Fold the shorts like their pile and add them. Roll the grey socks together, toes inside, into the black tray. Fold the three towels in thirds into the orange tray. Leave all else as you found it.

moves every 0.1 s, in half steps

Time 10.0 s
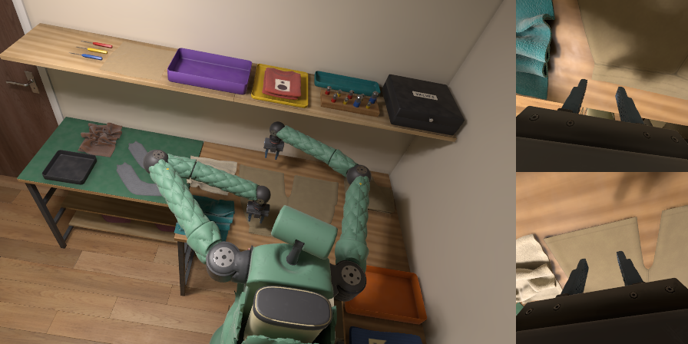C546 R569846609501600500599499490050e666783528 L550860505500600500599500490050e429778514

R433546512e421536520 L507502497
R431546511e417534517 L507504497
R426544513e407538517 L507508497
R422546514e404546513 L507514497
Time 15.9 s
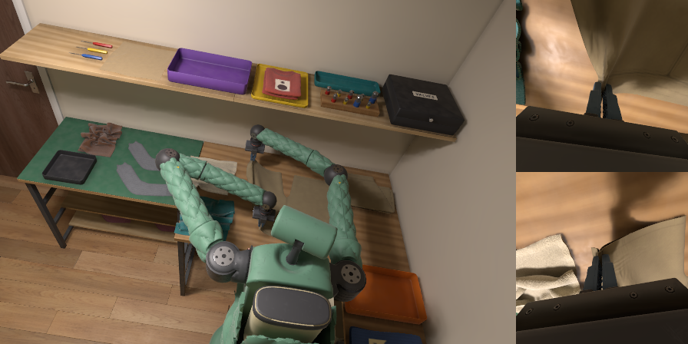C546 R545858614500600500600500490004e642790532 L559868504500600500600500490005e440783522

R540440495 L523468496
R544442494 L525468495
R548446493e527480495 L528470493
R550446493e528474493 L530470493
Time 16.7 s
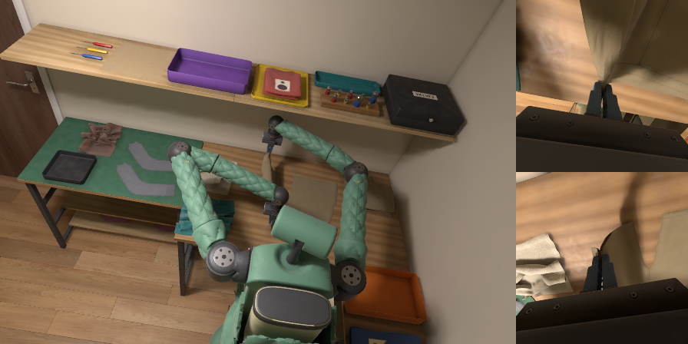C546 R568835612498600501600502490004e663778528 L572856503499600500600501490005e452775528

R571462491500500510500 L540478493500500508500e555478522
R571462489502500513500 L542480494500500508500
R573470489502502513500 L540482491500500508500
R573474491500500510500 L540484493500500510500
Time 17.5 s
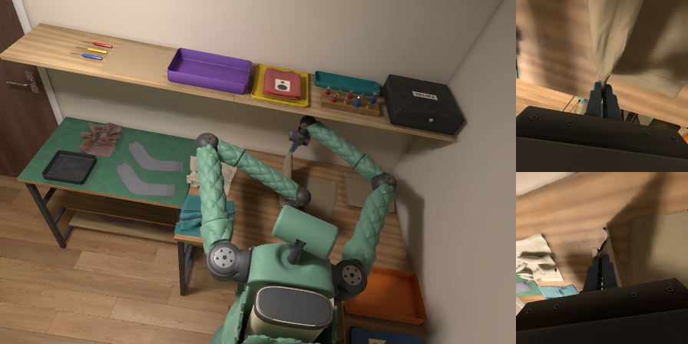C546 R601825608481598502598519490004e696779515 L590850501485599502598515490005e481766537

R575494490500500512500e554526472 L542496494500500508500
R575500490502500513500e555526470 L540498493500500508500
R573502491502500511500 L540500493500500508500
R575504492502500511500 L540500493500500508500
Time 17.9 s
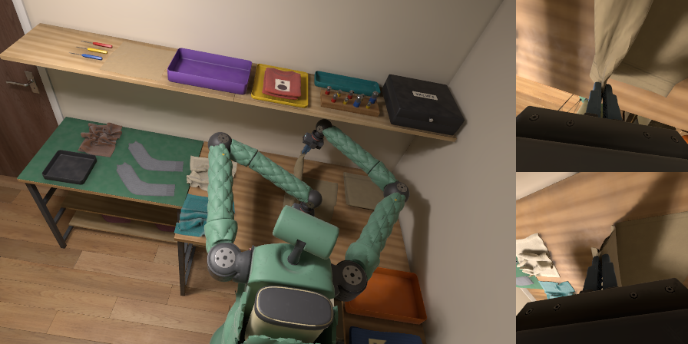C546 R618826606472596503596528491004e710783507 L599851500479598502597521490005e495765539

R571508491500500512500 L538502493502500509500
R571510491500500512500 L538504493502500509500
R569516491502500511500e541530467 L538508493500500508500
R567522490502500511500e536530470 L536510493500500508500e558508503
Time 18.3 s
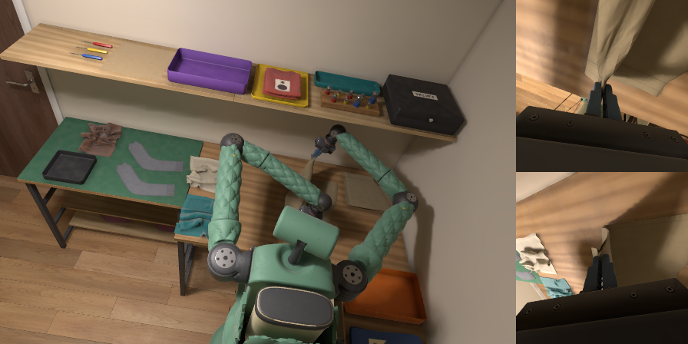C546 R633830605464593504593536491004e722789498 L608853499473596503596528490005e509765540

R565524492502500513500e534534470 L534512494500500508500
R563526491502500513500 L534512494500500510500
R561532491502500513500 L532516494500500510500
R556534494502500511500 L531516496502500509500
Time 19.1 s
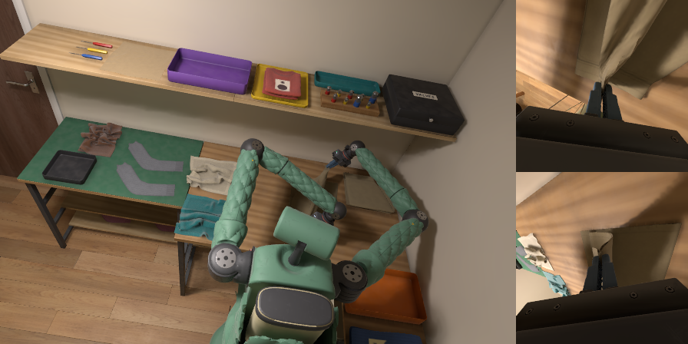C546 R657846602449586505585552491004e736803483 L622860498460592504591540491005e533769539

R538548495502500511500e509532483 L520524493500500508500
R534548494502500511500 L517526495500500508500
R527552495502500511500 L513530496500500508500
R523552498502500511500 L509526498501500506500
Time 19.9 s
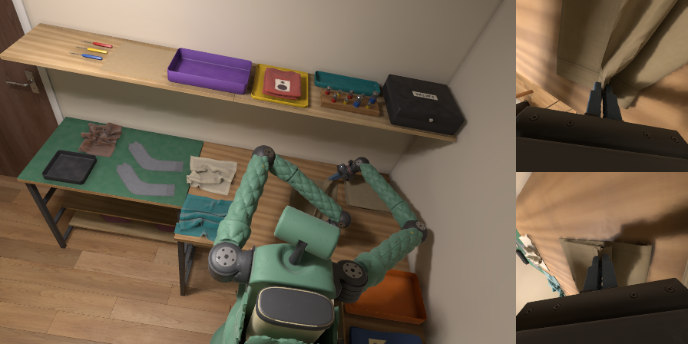C546 R669871601437578506577563492004e740817476 L628873497451587505587549491005e547776537

R502528498 L499514496502500502500
R500518498 L496510497500500502500
R498504500
L496500497
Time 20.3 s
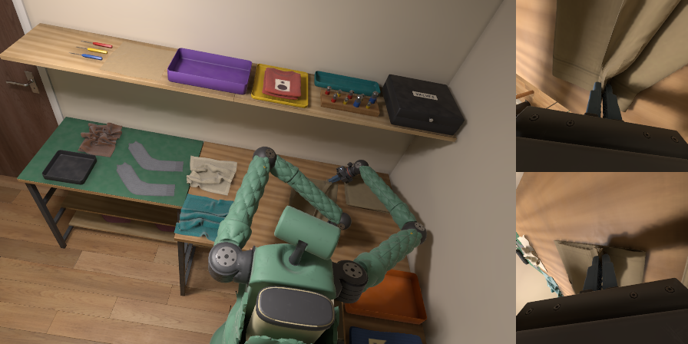C546 R669876601436577506577564493004e740819476 L628876497450587505586550491005e548778537

hold
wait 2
R494490499 L494494497
R488482500500500498500 L490490498500500498500
R475470501501500494500 L486482499499500496500
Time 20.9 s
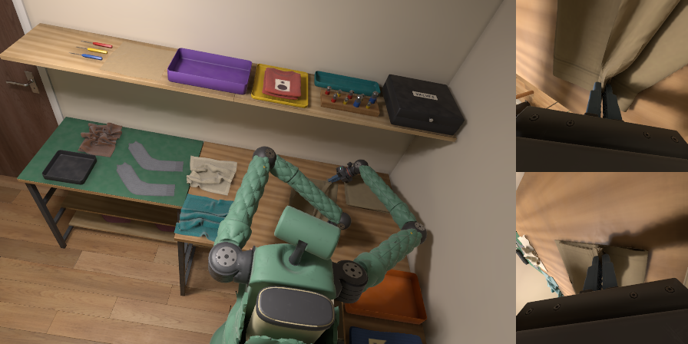C546 R668874601437577506577564493004e740818477 L628876497451587506587549491005e548777537

R465458502500500492500 L480476498499498496500
R457448502498500489500 L476470500499498494500e468486506
R453446503498500487500 L476468500500500492500e469484504
R446442504500500488500 L474466499500500492500
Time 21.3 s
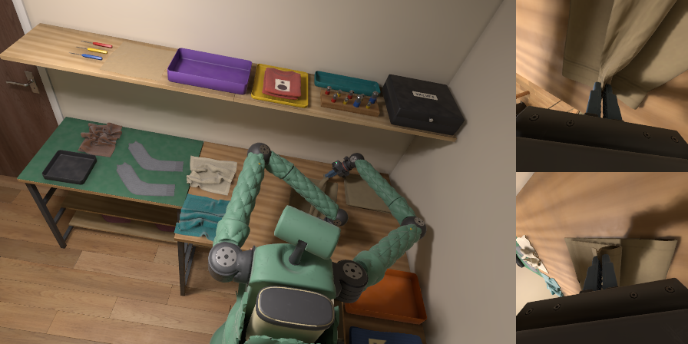C546 R660865602443582505581557492004e737812481 L624870497455589505589545491005e540773538

R446442504500500488500 L472468499500500492500
R446442504498500487500e471470537 L471468501500500492500
R445446502498500487500e468470539 L473470501499500494500
R444444504500500488500e466466540 L471468503498498491500
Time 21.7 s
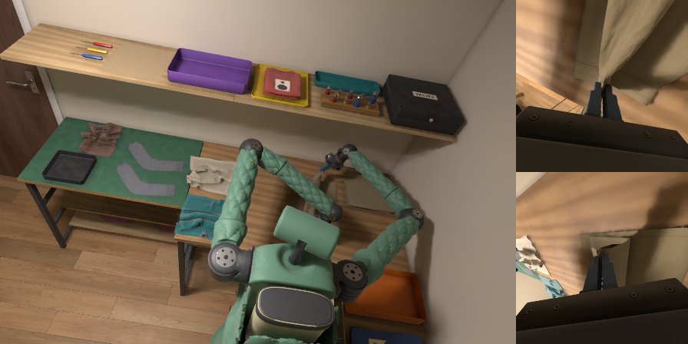C546 R648854603451587505586549491004e733805487 L618864498461592505591539491005e530769540

R442444503499500486500e462470542 L469468500498498491500
R440446503499500484500e457470545 L467470500500500492500
R438446505499500484500e452466548 L467470500500500490500
R440446505499500484500e448466549 L469470500498500489500
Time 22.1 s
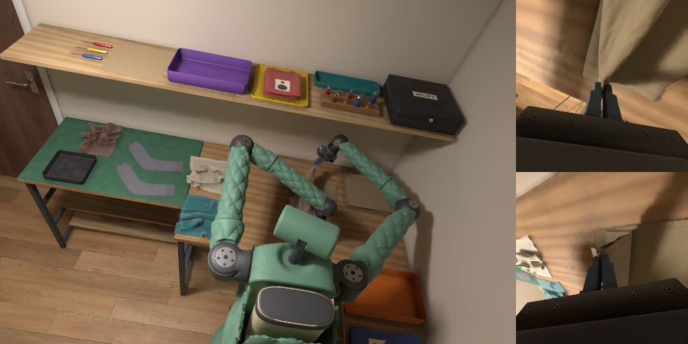C546 R636842604461592505591539491004e726796495 L611858498467594503594533491005e518766540

R438448505497500483500e444468549 L467470502498500489500
R436446504497500483500e437462551 L465468502500500490500
R436448504499500484500e436462549 L465472502500500490500
R440450505501500486500 L467472502500500492500
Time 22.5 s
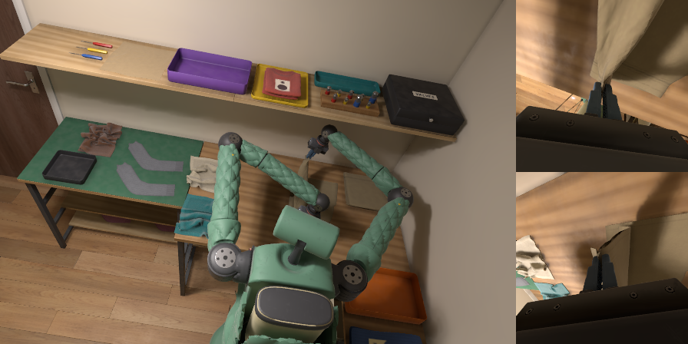C546 R623832606472596503596528490004e715786504 L604852499475597503596525490005e505763539

R446458504500500488500 L471476501500500492500
R463472501500500490500 L480482498499500494500
R478480500499500494500 L488488498
R490488498 L494494499
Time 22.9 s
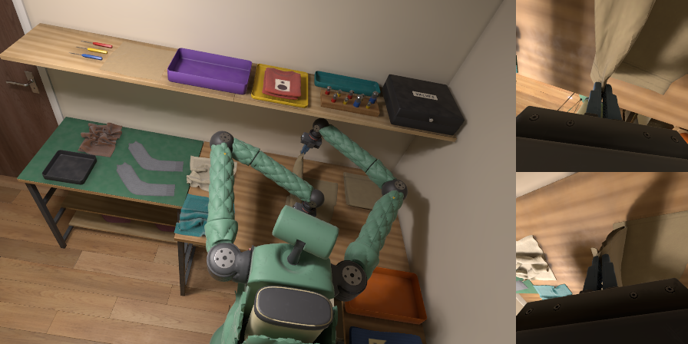C546 R615826607479598503597521490004e708781509 L600848499479598502597521490005e498762539

hold
hold
hold
hold
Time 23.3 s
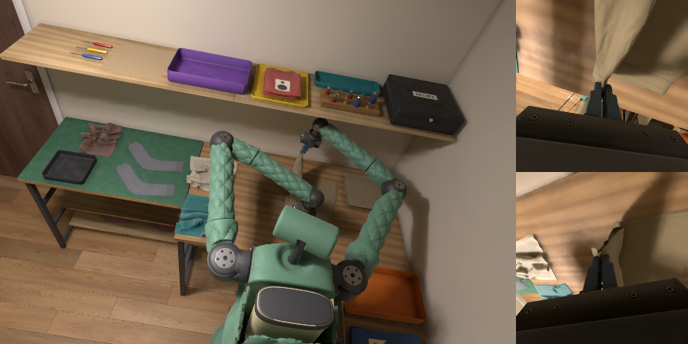C546 R614825607479598502597521490004e707781509 L600848500479598502597522490005e497762539

R496496499 L498496498500500498500
hold
hold
hold
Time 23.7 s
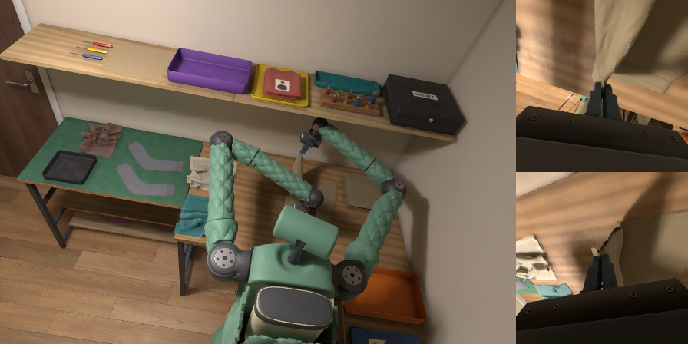C546 R614825607479598502597521490004e707781509 L600848500479598502597521490005e497762539

hold
hold
hold
hold
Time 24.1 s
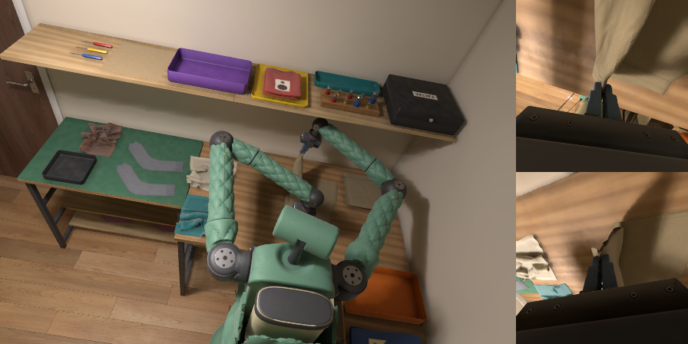C546 R614825607479598502597521490004e707781509 L600848500479598502597521490005e497762539

hold
hold
hold
hold
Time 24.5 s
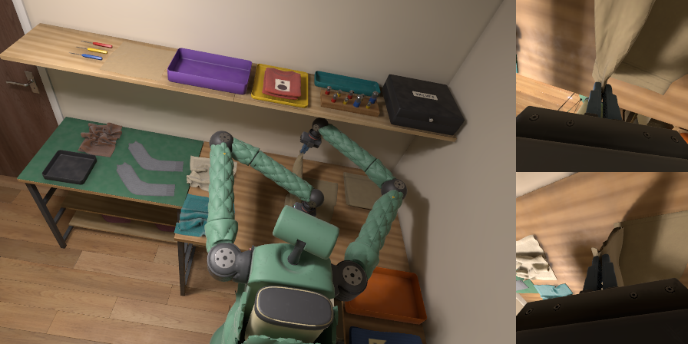C546 R614825607479598502597521490004e707781509 L600848500479598502597521490005e497762539

R490480498 L490492498
R482466497 L484488499
R478458496 L480486500
R480462496 L482488501
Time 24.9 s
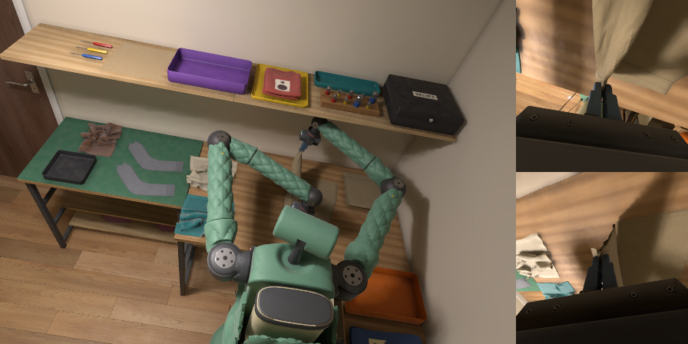C546 R611820607479598502597521490004e705779510 L597846500479598502597521490005e494761538

R488476498e479492512 L490492498
R496490499 L496496497
hold
hold
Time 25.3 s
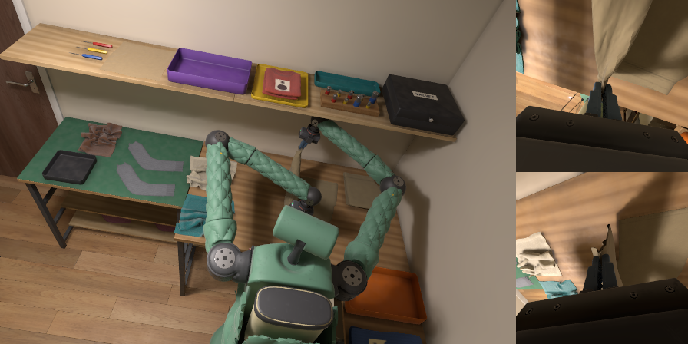C546 R610817607479598502597521490004e704777510 L596846500479598502597521490005e493761538

hold
hold
hold
L498496498
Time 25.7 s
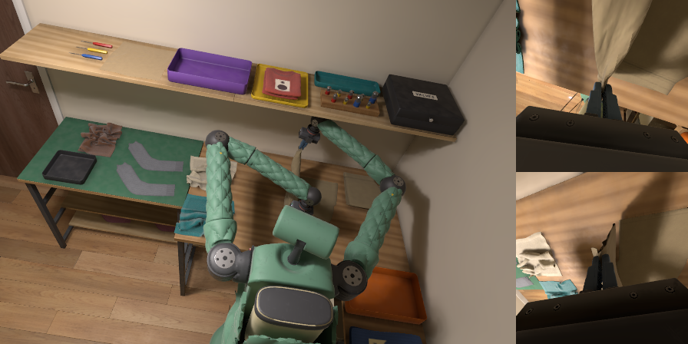C546 R610817607479598502597521490004e704777510 L596846500479598502597521490005e493761538

R494496499 L496496497
hold
L496498497
hold
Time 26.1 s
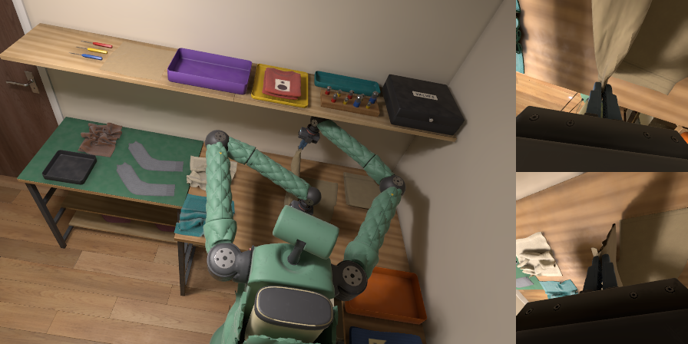C546 R609818607479598502597521490004e704777511 L595846500479598503597521490005e492761538

hold
hold
hold
hold
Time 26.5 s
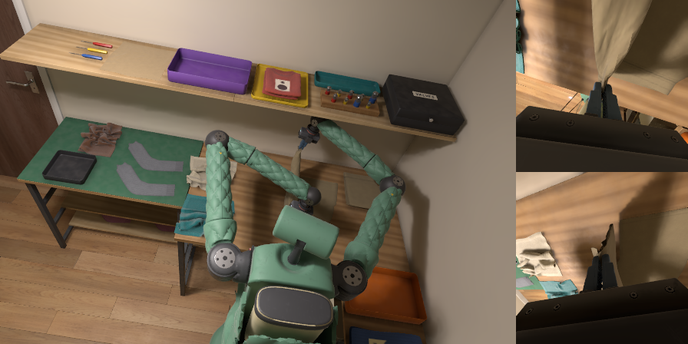C546 R609817607479598502597521490004e704777510 L596846500479598503597521490005e492761538

hold
hold
hold
R498500498 L500500498
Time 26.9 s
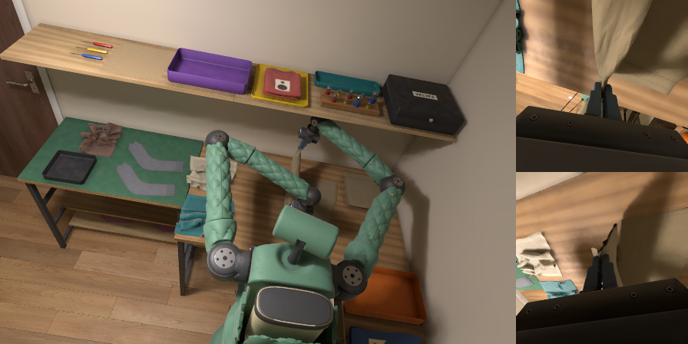C546 R609817607479598502597521490004e704777510 L595846500479598502597521490005e492761538

R503506496 L503502496
R509518498500500502500 L505506497
R515526497501500504500 L509508498500500502500
R521532496501500506500 L513512496499500504500
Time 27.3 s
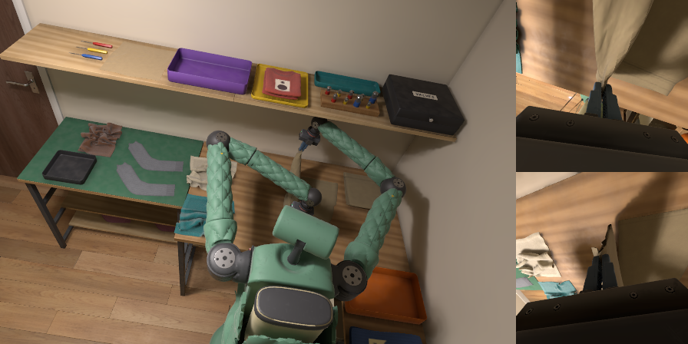C546 R611822607478597503597523490004e706780509 L597847500478598502597522490005e495762538

R525534495500500508500 L517514495501500506500
R529536495500500510500 L517514495501500506500
R534534494502500511500e523536488 L517514495501500506500
R536534494502500511500e528534481 L517516495500500508500
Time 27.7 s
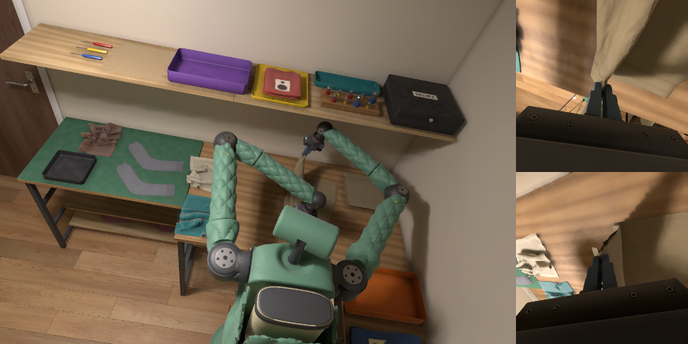C546 R618830606471596503595530491004e713787505 L601851500473596503596527490005e503763539

R542532494502500511500 L519516495502500509500
R544532494500500510500 L521514496502500509500
R546534494500500512500 L523516494500500508500
R546530494502500513500 L523516494500500508500
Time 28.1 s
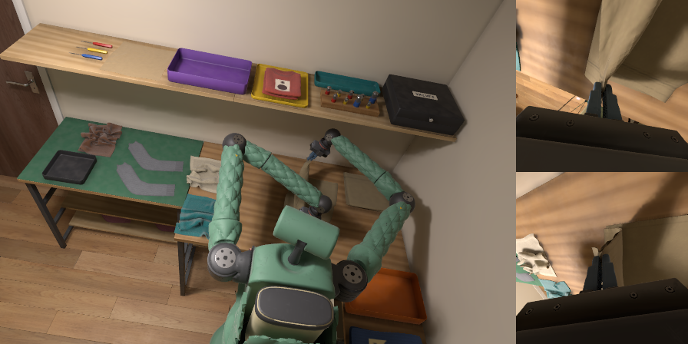C546 R628838605463593504592538491004e721794499 L606855499467594503594533490005e513765540

R546532492502500511500 L522516494500500508500
R546530492502500511500e522534478 L521514496502500511500e551510499
R546532494502500511500e520532479 L521516496502500511500e551512499
R546532494502500511500e518536481 L522516494500500508500e547514499
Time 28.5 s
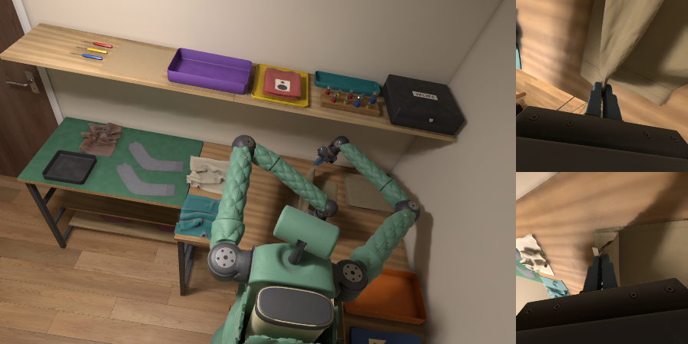C546 R639846604455589505589545492004e728800492 L611859498460591504591540491005e524766540

R544532494500500512500e516538481 L519516495500500508500
R542532496500500512500 L519516497502500509500
R542534496502500511500 L519518495502500511500
R540534493502500511500 L519518495500500510500
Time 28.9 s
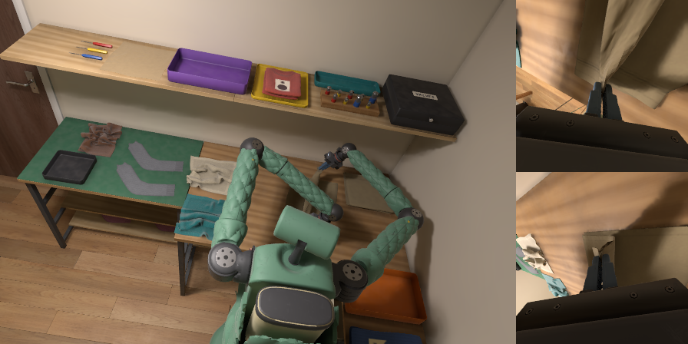C546 R647853603448585505585552492004e733806486 L615863498454589505588546491005e534768539

R540532493502502513500 L520518493500500510500
R540534493502502513500 L519518495502500511500
R540534493502500511500 L519518495502500511500
R540534495502500511500e504530489 L519518495502500511500
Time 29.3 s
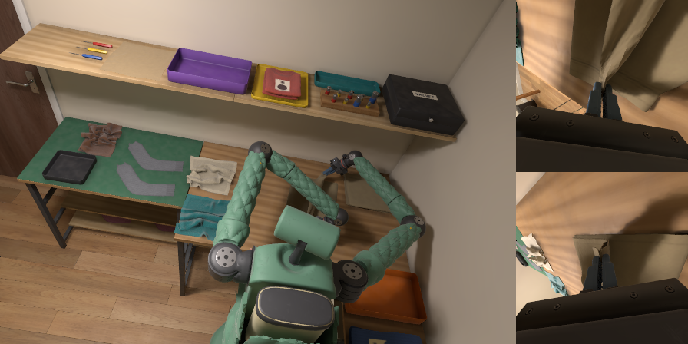C546 R658862602440580506579560492004e737813480 L621868497447584505584554491005e543771537

R540532495502500511500e501530494 L519520497502500511500
R540532495502500513500e502532490 L519520495500500510500
R538534495502500513500 L518518493500500510500
R535530496502500511500 L515518495500500510500
